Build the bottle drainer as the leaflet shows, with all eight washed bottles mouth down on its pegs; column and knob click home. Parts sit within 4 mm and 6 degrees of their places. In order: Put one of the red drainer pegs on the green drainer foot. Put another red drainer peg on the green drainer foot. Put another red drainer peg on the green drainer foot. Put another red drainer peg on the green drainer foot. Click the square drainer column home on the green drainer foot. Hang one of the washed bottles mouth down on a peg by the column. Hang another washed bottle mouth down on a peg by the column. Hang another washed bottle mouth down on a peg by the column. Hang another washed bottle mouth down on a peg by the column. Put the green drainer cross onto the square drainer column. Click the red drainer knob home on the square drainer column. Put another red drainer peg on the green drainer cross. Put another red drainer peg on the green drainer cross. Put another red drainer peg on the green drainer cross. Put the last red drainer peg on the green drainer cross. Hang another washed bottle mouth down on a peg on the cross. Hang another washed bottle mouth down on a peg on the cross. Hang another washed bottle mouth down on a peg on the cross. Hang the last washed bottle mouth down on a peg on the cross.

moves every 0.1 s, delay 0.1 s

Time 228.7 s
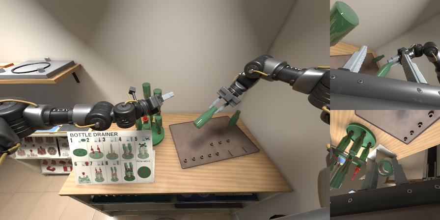C540 R561606365434573483563542435030e624547314 L503581359571506570553430452075e389573304 E491540

R464499467488500518500 L512532459508500486500e518586482
R468501471490500516500 L514534457506500489500
R474503475491500514500 L515534456505500492500
R482504482493500510500 L514531459504500495500
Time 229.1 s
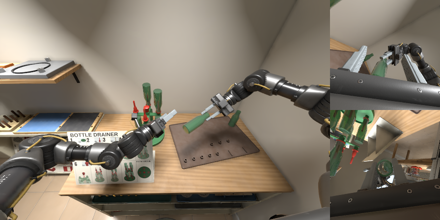C540 R547607353420553473553545428030e629559310 L508595342570488570540426446075e397605296 E491540

R488503489496500507500 L512527464502500497500
R494501495498500504500 L509518475
L505512484e508514492
L503505492e504505498
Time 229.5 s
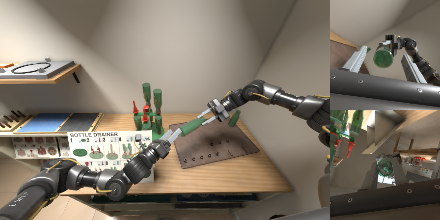C540 R543608349415545471550545426030e630563309 L512605329570484570538426445075e402618288 E491540

hold
hold
hold
hold
hold
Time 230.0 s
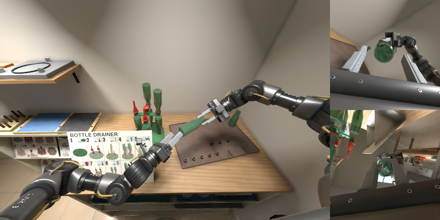C540 R543608349415545471550545426030e630563309 L512605328570483570538426444075e402619288 E491540

L503500502
L506500504
L512500508501500499500
L517500511
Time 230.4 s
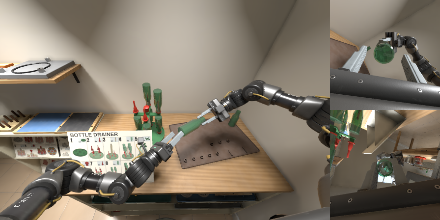C540 R543608349416545471550545426030e630563309 L516605331570482569537426444075e405619289 E491540

L520500513
L519500513
L515500509
L509499506
